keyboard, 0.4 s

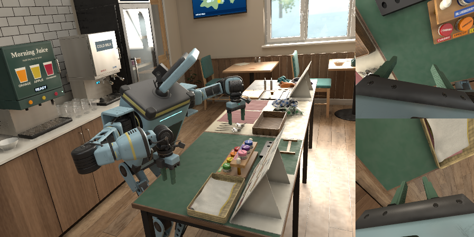R -113 636 1047, -1 100 0, 75 1 -66, 41. L 282 600 1569, -1 100 1, -84 -1 -54, 90. Base. Camera 769, -4 33 94, 99 12 0

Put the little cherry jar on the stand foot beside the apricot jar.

esc
